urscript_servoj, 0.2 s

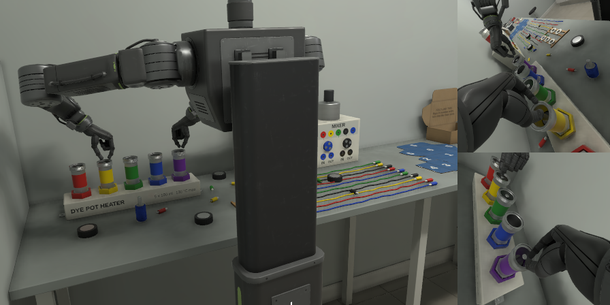R joints 74 25 -96 107 41 -56 55, 479 48 190, 2 2 -100, 76 65 3, 0, tips 13 32 102, 14 47 103, 5 36 59, -8 34 53, -17 33 48. L joints 78 64 -97 81 127 -67 -90, 486 318 189, 0 -1 -100, 6 100 -1, 5, tips 13 -27 103, 13 -52 104, 6 -36 61, -8 -34 54, -18 -33 49. Torso joints 897. Base. Camera -825 452 528, 88 -40 -27, -43 -90 -4
servoj([1.2919, 0.4365, -1.6815, 1.8686, 0.7085, -0.9705, 0.9642]) # right
rq_move(255) # right
set_thumb([0.013, 0.032, 0.102]) # right
set_index([0.014, 0.047, 0.103]) # right
set_middle([0.005, 0.036, 0.059]) # right
set_ring([-0.008, 0.034, 0.053]) # right
set_little([-0.017, 0.033, 0.048]) # right
servoj([1.3584, 1.1108, -1.6852, 1.4134, 2.2181, -1.1672, -1.5745]) # left
rq_move(240) # left
set_thumb([0.013, -0.027, 0.103]) # left
set_index([0.013, -0.052, 0.104]) # left
set_middle([0.006, -0.036, 0.061]) # left
set_ring([-0.008, -0.034, 0.054]) # left
set_little([-0.018, -0.033, 0.049]) # left
set_torso([0.897])
set_base([0.000, 0.000, 0.0000])

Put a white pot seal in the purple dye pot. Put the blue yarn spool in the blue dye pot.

servoj([1.2500, 0.5693, -1.6709, 2.0722, 0.6031, -1.0959, 1.1178]) # right
rq_move(230) # right
set_thumb([0.012, 0.025, 0.105]) # right
set_index([0.013, 0.054, 0.105]) # right
set_middle([0.005, 0.037, 0.062]) # right
set_ring([-0.008, 0.034, 0.055]) # right
set_little([-0.018, 0.033, 0.049]) # right
servoj([1.3384, 1.2085, -1.6932, 1.6366, 2.1619, -1.1152, -1.5332]) # left
rq_move(255) # left
set_thumb([0.013, -0.033, 0.102]) # left
set_index([0.014, -0.047, 0.103]) # left
set_middle([0.006, -0.036, 0.059]) # left
set_ring([-0.008, -0.034, 0.052]) # left
set_little([-0.018, -0.033, 0.048]) # left
